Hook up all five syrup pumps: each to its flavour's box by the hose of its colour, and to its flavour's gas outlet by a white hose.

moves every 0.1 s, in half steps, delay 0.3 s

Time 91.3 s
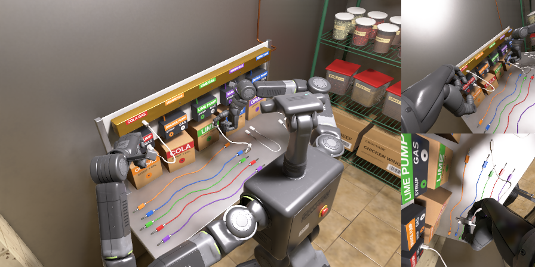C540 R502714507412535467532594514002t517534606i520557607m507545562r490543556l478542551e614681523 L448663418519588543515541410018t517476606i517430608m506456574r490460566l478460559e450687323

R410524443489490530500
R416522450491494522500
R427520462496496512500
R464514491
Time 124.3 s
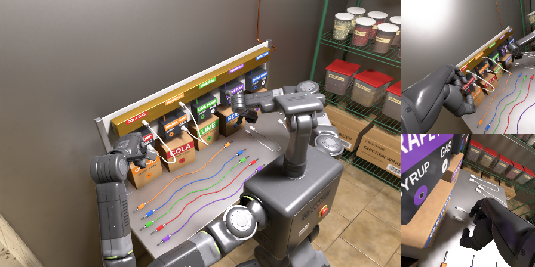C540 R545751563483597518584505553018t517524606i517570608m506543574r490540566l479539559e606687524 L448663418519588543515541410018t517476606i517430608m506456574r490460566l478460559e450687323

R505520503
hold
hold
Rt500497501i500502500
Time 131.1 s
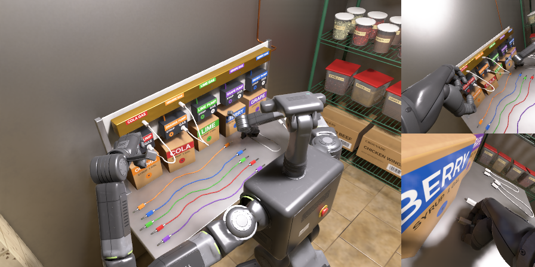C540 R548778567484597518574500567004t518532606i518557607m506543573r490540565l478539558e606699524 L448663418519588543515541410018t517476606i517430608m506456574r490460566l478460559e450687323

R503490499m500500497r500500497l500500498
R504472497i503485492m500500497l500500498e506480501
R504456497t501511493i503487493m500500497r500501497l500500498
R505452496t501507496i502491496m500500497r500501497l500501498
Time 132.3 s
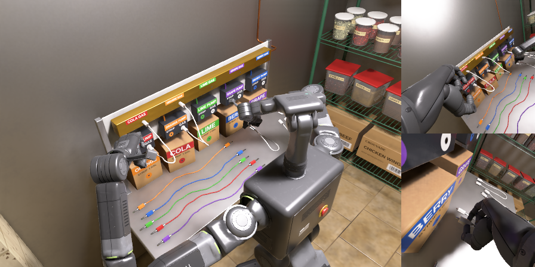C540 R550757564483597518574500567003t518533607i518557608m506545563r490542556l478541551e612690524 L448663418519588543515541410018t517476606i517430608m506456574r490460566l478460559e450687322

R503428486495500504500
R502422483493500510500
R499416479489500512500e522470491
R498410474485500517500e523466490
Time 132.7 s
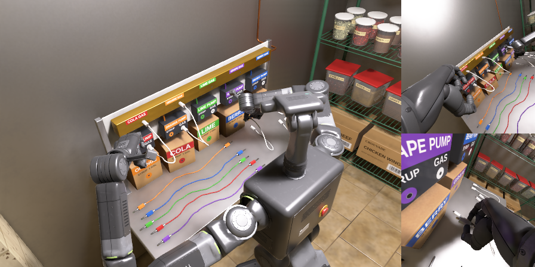C540 R550743562483597517574501567003t518533607i518557608m506545563r490543556l478542551e615685523 L448663418519588543515541410018t517476606i517430608m506456574r490460566l478460559e450687322

R493414470479500523500e523472490
R488424467477500527500
R487442469475500527500
R484458469474500529500
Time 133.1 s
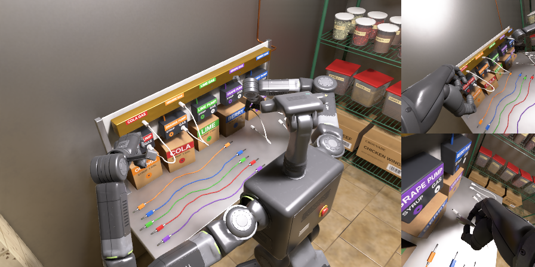C540 R550727557475596510574512566003t518533607i518557608m506545563r490543556l478542551e620679521 L448663418519588543515541410018t517476606i517430608m506456574r490460566l478460559e450687323

R483472471473500531500
R481484472474500529500
R480492474474500529500
R480498474475500530500
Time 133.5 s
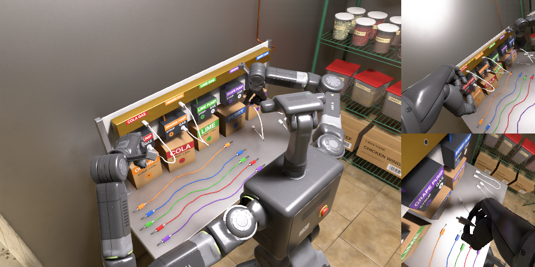C540 R545714549453588492568541561003t518533607i518557608m506545563r490543556l478542551e625677520 L448663418519588543515541410018t517476606i517430608m506456574r490460566l478460559e450687323

R479504476475500530500
R478508477474500529500
R475514478474500529500
R474516480475500530500e519518494
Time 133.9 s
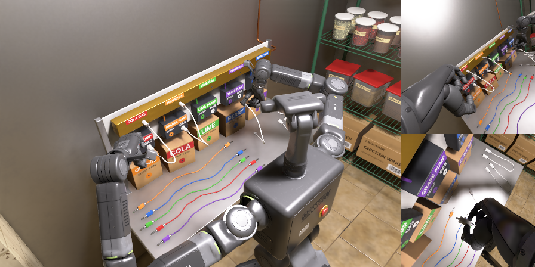C540 R540712542436573477556565551003t518533607i518557608m506545563r490543556l478542551e629679519 L448663418519588543515541410018t517476606i517430608m506456574r490460566l478460559e450687323

R473520479475500530500i501493497e519518494
R473522482475500530500t500507495i502491496
R470524484474500529500t500509494i502490495
R468524488474500529500t500510493i502488494
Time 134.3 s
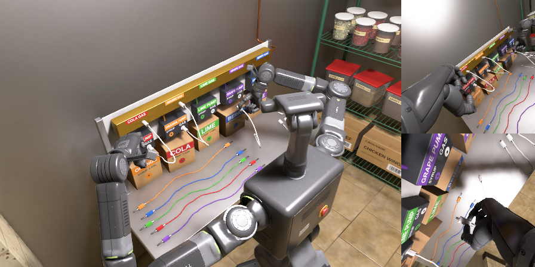C540 R534714537422553466540584537003t518533607i518557608m506545563r490543556l478542551e633684518 L448663418519588543515541410018t517476606i517430608m506456574r490460566l478460559e450687323

R464528491475500527500t501512492i502487493
R465528493476500528500t501510494i502488495
R462524500480500526500t501508495i502490496
R459522510481500524500t501507495i502491496
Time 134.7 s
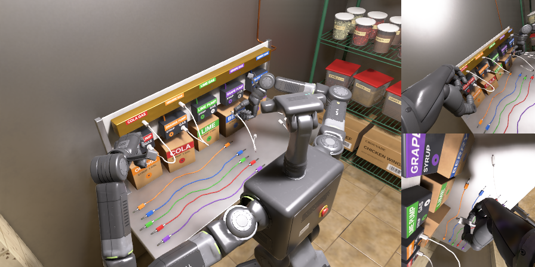C540 R527718534413528458521596520003t517533606i518557608m506545563r490543556l478542551e635689517 L448663418519588543515541410018t517476606i517430608m506456574r490460566l478460559e450687323

R460518517487500516500t500505496i501493497
R466510523494500508500
R477502518
R491500509
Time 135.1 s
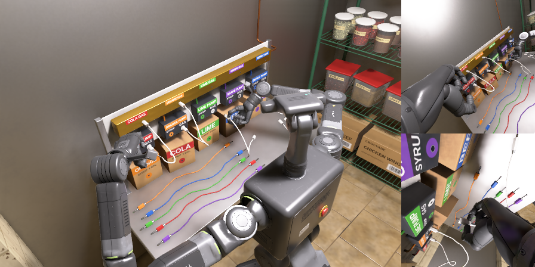C540 R520722534411508456505600507003t518533607i519557608m506545563r490543556l478542551e632695519 L448663418519588543515541410018t517476606i517430608m506456574r490460566l478460559e450687323

hold
hold
hold
R494500508499502497500
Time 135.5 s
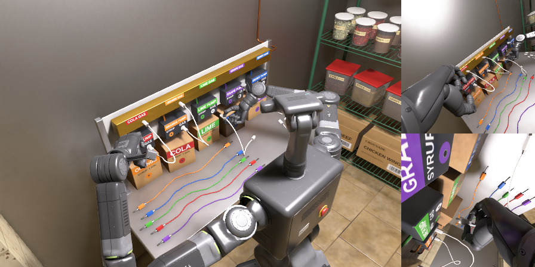C540 R514724537411503455501600504003t517533607i518558608m506545563r490543556l478542551e627697520 L448663418519588543515541410018t517476606i517430608m506456574r490460566l478460559e450687323

R485500517496502495500
R480500521492502494500
R480500521490502493500
R481500519493502492500e467490508
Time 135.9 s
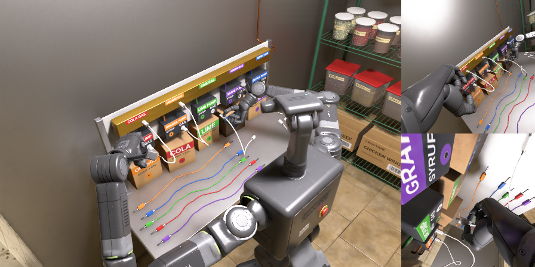C540 R514724538410504456502600504003t517533607i518558608m506545563r490543556l478542551e626697521 L448663418519588543515541410018t517476606i517430608m506456574r490460566l478460559e450687323

R484500519495502493500e470490507
R486498518e475494505
R491500513498502499500
R493496510
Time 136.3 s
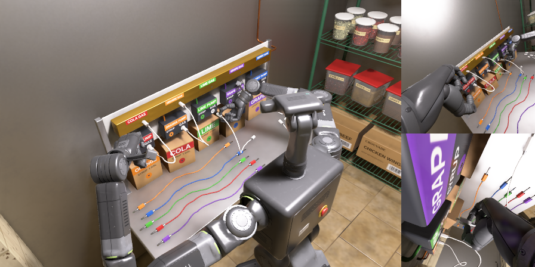C540 R509724543410506457508600498003t517533607i518558608m506545563r490543556l478542551e619696523 L448663418519588543515541410018t517476606i517430608m506456574r490460566l478460559e450687323

R494498508
R494498508
R496500507
R497498505
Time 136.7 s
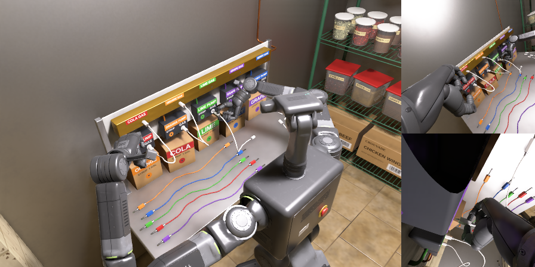C540 R507724546410506458509600497003t517533607i518558608m506545563r490543556l478542551e615696523 L448663418519588543515541410018t517476606i517430608m506456574r490460566l478460559e450687323

R497498505
hold
Rt502506496i502491496
Rt502507495i502490495
